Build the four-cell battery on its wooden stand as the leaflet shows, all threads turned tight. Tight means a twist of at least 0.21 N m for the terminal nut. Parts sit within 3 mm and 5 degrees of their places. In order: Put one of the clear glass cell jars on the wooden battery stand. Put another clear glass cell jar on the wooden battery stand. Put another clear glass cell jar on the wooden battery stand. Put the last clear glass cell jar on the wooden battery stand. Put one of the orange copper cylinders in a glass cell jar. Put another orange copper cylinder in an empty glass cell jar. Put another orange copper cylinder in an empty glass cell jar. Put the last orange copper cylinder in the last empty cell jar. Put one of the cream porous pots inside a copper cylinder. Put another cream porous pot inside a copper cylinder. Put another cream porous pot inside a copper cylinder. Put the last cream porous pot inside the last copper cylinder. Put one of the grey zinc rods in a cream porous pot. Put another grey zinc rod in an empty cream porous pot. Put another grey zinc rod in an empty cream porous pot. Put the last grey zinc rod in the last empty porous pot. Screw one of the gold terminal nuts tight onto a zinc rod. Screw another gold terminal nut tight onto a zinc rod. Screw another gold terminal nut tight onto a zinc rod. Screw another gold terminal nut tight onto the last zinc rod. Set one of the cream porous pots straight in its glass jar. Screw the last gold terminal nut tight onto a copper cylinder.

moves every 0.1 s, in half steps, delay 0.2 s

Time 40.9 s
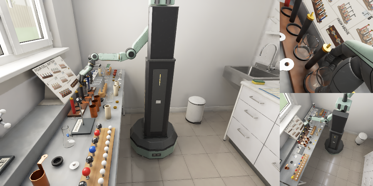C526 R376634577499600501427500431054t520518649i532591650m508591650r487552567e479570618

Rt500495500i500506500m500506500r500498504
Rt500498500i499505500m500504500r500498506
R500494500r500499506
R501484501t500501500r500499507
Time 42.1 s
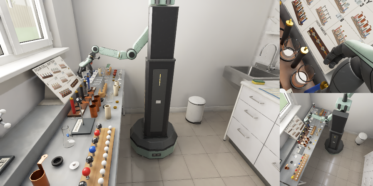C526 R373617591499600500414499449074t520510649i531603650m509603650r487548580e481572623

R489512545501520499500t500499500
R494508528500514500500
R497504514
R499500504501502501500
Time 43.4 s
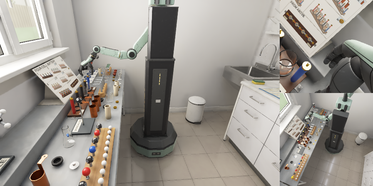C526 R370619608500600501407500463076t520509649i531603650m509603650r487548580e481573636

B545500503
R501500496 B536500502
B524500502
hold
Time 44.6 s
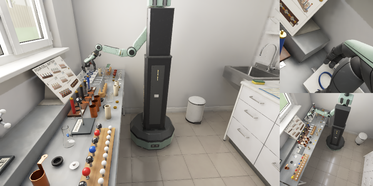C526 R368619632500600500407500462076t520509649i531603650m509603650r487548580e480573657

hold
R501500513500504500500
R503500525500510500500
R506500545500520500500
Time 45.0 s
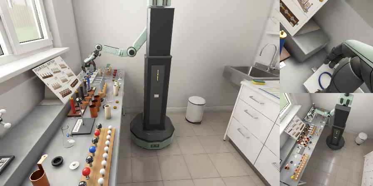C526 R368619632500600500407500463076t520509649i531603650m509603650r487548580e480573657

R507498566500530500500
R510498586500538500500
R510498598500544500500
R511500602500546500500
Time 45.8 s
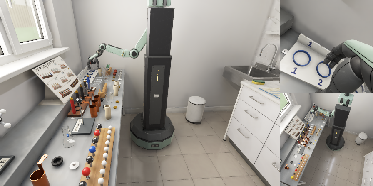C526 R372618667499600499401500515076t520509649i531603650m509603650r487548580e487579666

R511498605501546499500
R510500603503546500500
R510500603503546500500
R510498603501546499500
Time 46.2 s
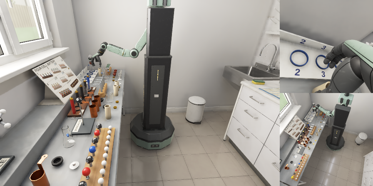C526 R374618690500600499413500549076t520509649i531603650m509603650r487548580e486578671

R510498603501546499500
R510504603501546499500
R510512600501546499500
R507524583503538500500
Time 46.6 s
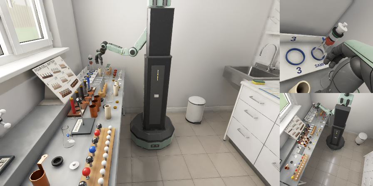C526 R376618713500600499435501576076t520509649i531603650m509603650r487548580e482574677

R505534562503528500500
R506532540501518499500
R501522521500510500500
R503512508501504501500
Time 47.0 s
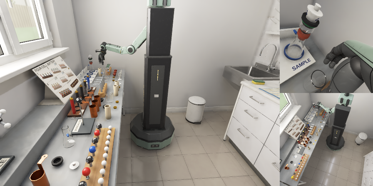C526 R378624730500600499457501590076t520509649i531603650m509603650r487548580e477570682

R501502501
hold
hold
R499508499
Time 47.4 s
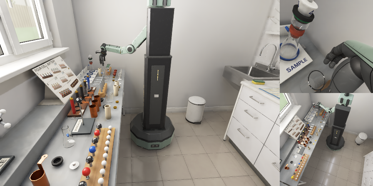C526 R378626732500600500460500592076t520509649i531603650m509603650r487548580e477569682

R497516500
R497526500
R496536499
R496538499
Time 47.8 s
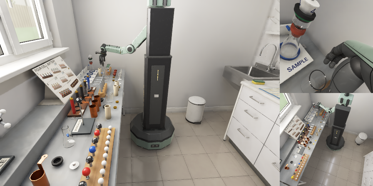C526 R378629731500600500460500592076t520509649i531603650m509603650r487548580e477569682

R497534500500500500500t500502500i500498500m500498500
R500526500t500505500i500495500m500495500
R503518500t500505500i500495500m500495500
Rt500505500i500495500m500495500
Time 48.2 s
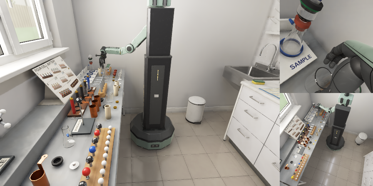C526 R377637731501600500460500592073t520510649i531602650m509602650r487548580e475567683

Rt500504500i500495500m500494500
R500500500t500504500i500495500m500494500
Rt499504500i500495500m500494499
Rt499504500i500495500m500494499
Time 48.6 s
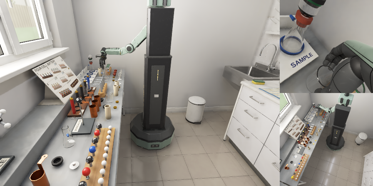C526 R377638731500600500460500592060t520516649i531595650m509595650r487548580e475568683

Rt500504500i500495500m500494500
Rt500499500i500495500m499500500
Rt500501500i500499500m500499500
Rt501510499i500497500m500496499r500500499
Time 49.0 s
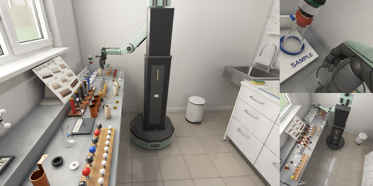C526 R377638731500600500460500592053t519518649i531590650m508590650r487548580e475568683

Rt501520497i499493499m500491498r500500496
R500498500t502525496i499490498m499489497
R500488497500498500500t501523496i499489498r500500496
R501474493500496500500t501524495i499487497m500486496r500500497
R506454480500488500500r500500497
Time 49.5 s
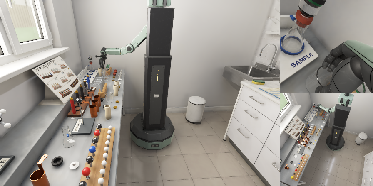C526 R377638731500600500460500591050t520520649i531589650m508590650r487548576e476568683

R509434469500480500500r500501497
R513424456500474500500
R513422448500470500500i498489498m499487497r500501497
R517424438499464499500
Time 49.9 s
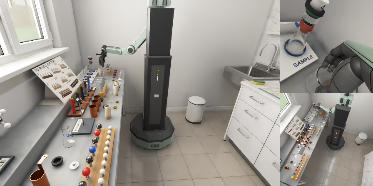C526 R378627726500600500450500586049t519520649i531588650m508589650r487549572e482574680

R520424429499458499500r500501497
R523438418500450500500
R526456404500442500500
R527470397499438499500i499488498r500502499
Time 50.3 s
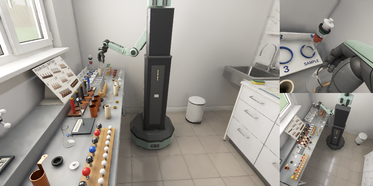C526 R382610712500600500427500568049t520520648i530588650m507589650r487550568e489579676

R529476395499436499500
R529480395499436499500
R529480395499438499500
R526480404499442499500
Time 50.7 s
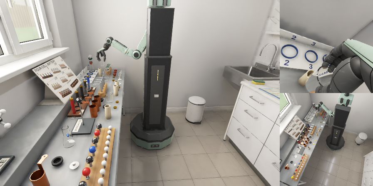C526 R389604689500600501404499527049t520520648i531588650m507589650r487552567e497584672

R523484415499448499500
R517488435499460499500
R510492459497474500500
R506496480496488499500
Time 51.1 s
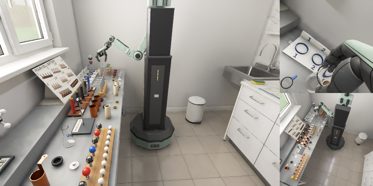C526 R394600670499600502401500486049t520520648i531588650m507589650r487552567e498585669

R501498493
hold
hold
R500500500500500500500
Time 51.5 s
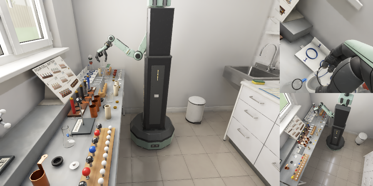C526 R395599666500600500402500478049t520520648i531588650m507589650r487552567e498585669

B498500500
B493500500
B487500500
B481500500
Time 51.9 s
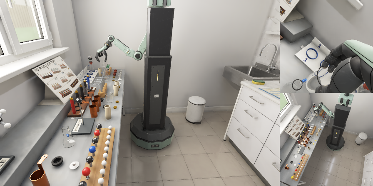C526 R395600665500600500402500478049t520520648i531588650m507589650r487552567e498585668

B475500500
B469500500
B464500500
B459500500
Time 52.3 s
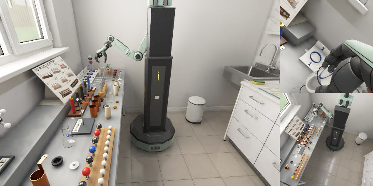C526 R396600654500600500402500478049t520520648i531588650m507589650r487552567e499585657

B455500500
B451500501
B447500501
B443500501
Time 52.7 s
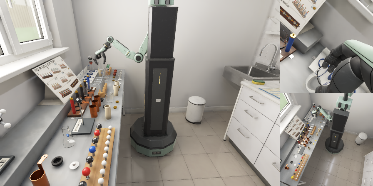C526 R397600634500600500402500478049t520520648i531588650m507589650r487552567e500585637

Rt500524496m501487496 B440500501
B439500501
B438500501
B436500501
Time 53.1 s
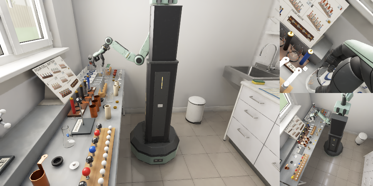C526 R399600607500600500402500478049t519520649i531588650m508589650r487552567e502585611

B436500501
B436500501
B437500501
B438500501
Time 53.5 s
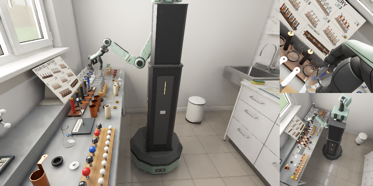C526 R401600578500600500403500478050t519520649i531588650m509589650r487552567e504585583

B441500500
B444500500
B446500501
Rt502525496 B450500501
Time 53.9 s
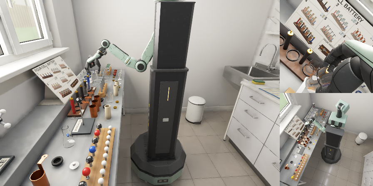C526 R403600552500600500403500477050t519520649i531588650m509589650r487552567e506585556

B454500501
B458500501
B463500500
B469500500
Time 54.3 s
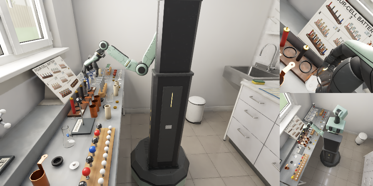C526 R404600530500600500403500477049t519520649i531588650m509589650r487552567e507585535

B475500500
B480500500
B486500500
B492500500
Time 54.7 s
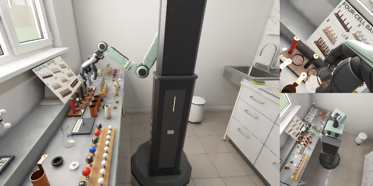C526 R405600519500600500403500477049t519520649i531588650m509589650r487552567e508585523

Rt503525495m499487496
hold
hold
hold
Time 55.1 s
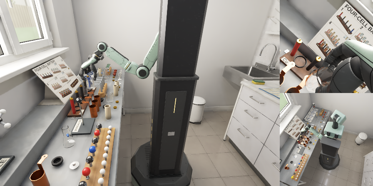C526 R405600517500600500403500477049t520520649i531588650m508589650r487552567e508585521

hold
R494500500500496500500
R486504503500490500500
R472510506500482500500
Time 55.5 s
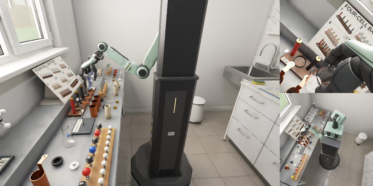C526 R405600517500600500403500476049t520520649i531588650m508588650r487552567e508585522

R458516506500476500500
R446524506500470500500
R443536506500464500500
R446548506499466501500
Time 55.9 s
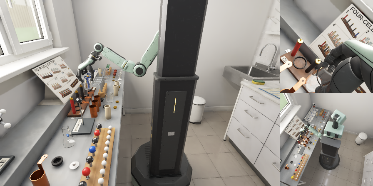C526 R396604518501600500409501459049t520520649i531588650m508588650r487552567e500580524

R450556507499470501500
R458562506500474503500
R465564504500478503500
R473560504500482503500
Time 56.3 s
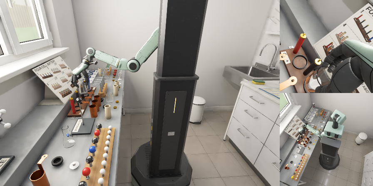C526 R385616519501600500421501438049t520520649i531588650m508588650r487552567e489572528

R483544503500488503500
R493526501
R497510500501498501500
Rt500525495
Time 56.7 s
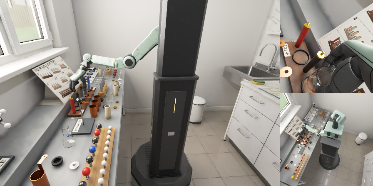C526 R381626520500600500428500431049t520520649i531588650m508588650r487552567e484567529

R501498499500500500500
hold
R500502500
R499510501
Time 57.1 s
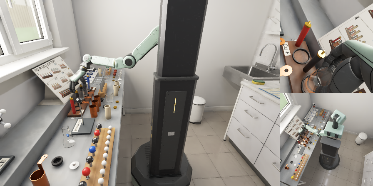C526 R381626520500600500428500431049t519520649i531588650m508589650r487552567e484567529

R497518500
R497526500500500503500
R499528499
R500524500
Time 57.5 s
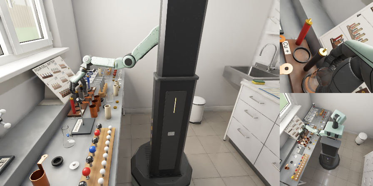C526 R380630520499600500428500431049t519520649i531588650m508589650r487552567e483567529

R500514500
hold
hold
R500502500t501515498i499493499m500492498
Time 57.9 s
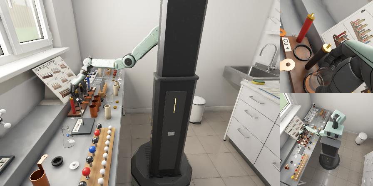C526 R380634520499600500428499431049t519520649i531588650m508589650r487552567e483566529

R500502500500502500500t500503500i500499500m500499500
Rt500499500i500501500m500501500
hold
Rt500499500i500501500
Rm500501500
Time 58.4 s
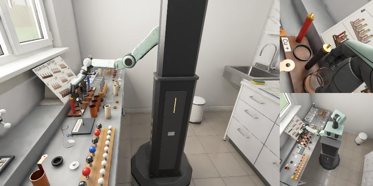C526 R380634519499600500427499431053t519518649i531590650m508590650r487552567e483567529

Rt500496500i500504500m500504500
Rt500495500i500507500m500507500r500498505
R500498500t500498500i500505500r500498506
R500488500t501501500m500502500r500499506
R501472501r500499506
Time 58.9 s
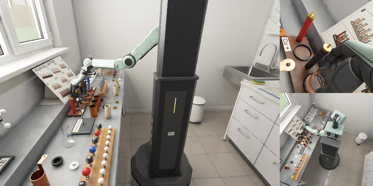C526 R380634520499600500427499431063t519514649i531595650m508596650r487551570e483567529

R507450507500504500500t500502500r500499506
R516434516500508500500t500499500i500502500m500501500r500499505
R531438528499514499500t500495500i500506500m500505500
R544448538499522499500t500493500i500507500m500507500
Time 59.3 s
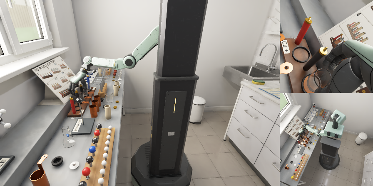C526 R381626521499600500426499433062t519515649i531596650m508597650r487549578e486569529

R555460544499526499500t500495500
R566472544500530497500
R578484541500534497500
R585500534500538497500
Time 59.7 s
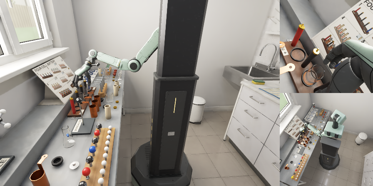C526 R391615529499600500415499447075t519509649i531603650m508603650r487549580e498578530

R589510524500540497500
R592514513500538497500
R592516502500538497500
R593520489500538497500
